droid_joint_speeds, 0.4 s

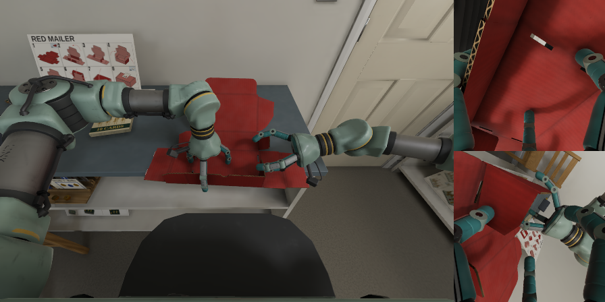R joints 88 62 -106 116 -32 38 83, 411 -100 886, 0 94 -35, 0 35 94, 100, tips 0 -58 147, 50 29 147, -50 29 147. L joints 92 24 -95 110 -119 103 111, 422 61 818, -5 0 -100, 54 84 -3, 127, tips 0 72 147, 62 -36 146, -61 -36 147. Torso joints 239. Base. Head 0 49. Camera 97 -1 1273, 66 0 -75, 0 -100 0

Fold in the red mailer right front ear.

[0.05, -0.16, -0.10, 0.23, -0.01, -0.38, 0.25, 0.29, 0.000, 0.000, 0.000, 0.000, 0.000, 0.000, 0.000, 0.000, 0.000, 0.00, 0.00, 0.00, 0.00, 0.00, 0.00, 0.00, 0.06, 0.000, 0.000, 0.000, -0.002, 0.000, 0.001, 0.000, 0.000, 0.000, 0.000, 0.000, 0.000, 0.000, 0.00, 0.00]
